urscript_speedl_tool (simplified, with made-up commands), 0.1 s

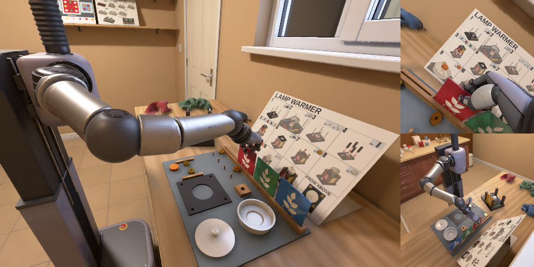R 178 355 549, 5 96 27, 92 -15 36, 0, tips 13 33 104, 20 44 105, 5 44 104, -8 34 55. Base. Camera 458, 1 47 88, 100 -2 0

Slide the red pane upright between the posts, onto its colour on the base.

speedl(in_tool([0.017, 0.011, -0.066, 0.00, 0.00, 0.00]), a=5)
rq_move(255)
set_thumb([0.005, 0.015, -0.008])
set_index([-0.001, -0.014, -0.004])
set_middle([0.000, 0.000, 0.000])
set_ring([0.000, 0.000, -0.014])
set_base([0.000, 0.000, 0.00])
